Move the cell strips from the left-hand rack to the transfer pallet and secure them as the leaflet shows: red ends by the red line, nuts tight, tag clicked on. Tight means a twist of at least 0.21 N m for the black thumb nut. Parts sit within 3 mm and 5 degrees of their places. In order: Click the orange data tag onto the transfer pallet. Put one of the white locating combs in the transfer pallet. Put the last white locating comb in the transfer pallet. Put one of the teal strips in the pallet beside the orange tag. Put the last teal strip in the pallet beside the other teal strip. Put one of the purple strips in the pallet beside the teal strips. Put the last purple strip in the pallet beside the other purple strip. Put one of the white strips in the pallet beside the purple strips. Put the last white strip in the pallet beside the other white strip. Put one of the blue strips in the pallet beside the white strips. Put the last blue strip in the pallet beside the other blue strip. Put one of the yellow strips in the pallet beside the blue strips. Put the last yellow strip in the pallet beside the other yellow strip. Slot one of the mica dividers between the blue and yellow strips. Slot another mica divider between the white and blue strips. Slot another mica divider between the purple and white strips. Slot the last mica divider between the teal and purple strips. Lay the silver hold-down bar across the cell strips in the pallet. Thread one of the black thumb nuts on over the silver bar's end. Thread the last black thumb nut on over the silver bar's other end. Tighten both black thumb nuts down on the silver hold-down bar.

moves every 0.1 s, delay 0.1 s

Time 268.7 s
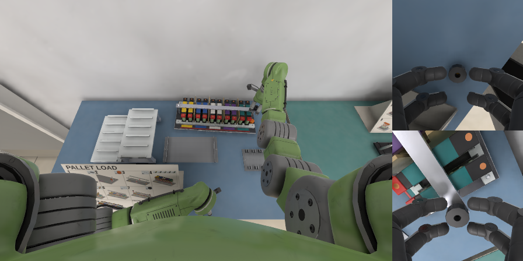C562 R584678381500600499556501583023t519481631i518520630m482520630r482481631e564613307 L503694263500600500541500409026t518521630i518479630m482479630r482521631e430625243 E500562

hold
hold
L499500499
L499503499
L499511500
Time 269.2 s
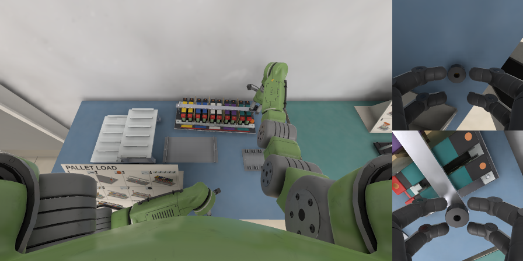C562 R584678381500600499556501583023t519481631i518520630m482520630r482481631e564613307 L503694263500600500541500409026t518521630i518479630m482479630r482521631e429625242 E500562

Re500498501 L499517500t500496500i500503500m500503500r500496500e501511500
L499519500t500495500i500505500m500504500r500495500
L500515500m500504500r500495500
L499508499t500497500i500505500m500504500r500495500
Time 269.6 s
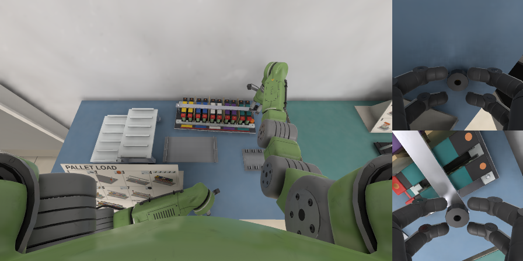C562 R584678381500600499556501583023t519481631i518520630m482520630r482481631e564613307 L503700263500600500541500409020t518517630i518481630m482481630r482518631e429628242 E500562

Li500505500m500504500r500495500
Lt500498500i500505500m500504500r500495500
Lt500497500i500504500m500504500
Lt500496500i500500501m500504500r500499500
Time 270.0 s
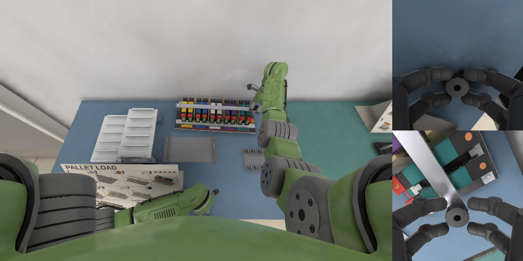C562 R584678381500600499556501583023t519481631i518520630m482520630r482481631e564613307 L503702263500600500541500409011t518514630i518487630m482486630r482512631e429628242 E500562

Lt500501500i500501500m500501500r500499499
Lt500497497i500508495m500507496r500492495
Lt500492494i500516490m500514491r500484490
Lt500491494m500514491r500484490
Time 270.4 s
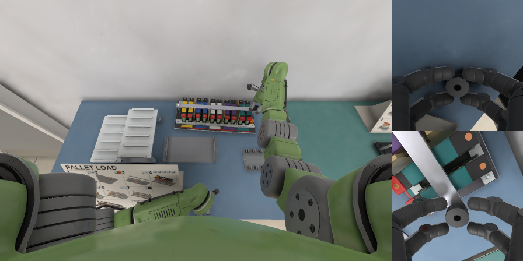C562 R584678381500600499556501583023t519481631i518520630m482520630r482481631e564613307 L503702263500600500541500409007t518513630i518489630m482489630r482511630e429628242 E500562

Lt500492496i500516491m500513493r500483491
Li500515492r500484492
Lt500493497i500514492m500511494r500485492
L500498501500497500500t500495498i500511494m500509495r500488493
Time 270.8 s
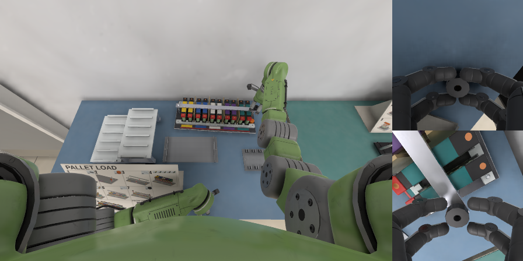C562 R584678381500600499556501583023t519481631i518520630m482520630r482481631e564613307 L503702263500600500541500409003t518510628i518490630m482491629r482509630e429628242 E500562

L501491509500489500500t500497498i500510495m500507496r500490494
L503484516500480500500t500498499i500508496m500505497r500492496
L504480520501475501500t500499499i500506497m500503498r500493497
L504479521501473501500t499500500i500505498m500502499r500494498
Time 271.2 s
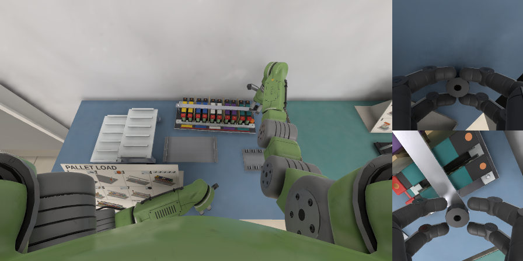C562 R584678381500600499556501583023t519481631i518520630m482520630r482481631e564613307 L503698267500600499555499417003t519510629i518490631m482491629r482509631e431628241 E500562

L503480522500473500500i500504498r500495498
L503480522500473500500m500501499r500496498
L503479522501473500500
L503480521501473501500
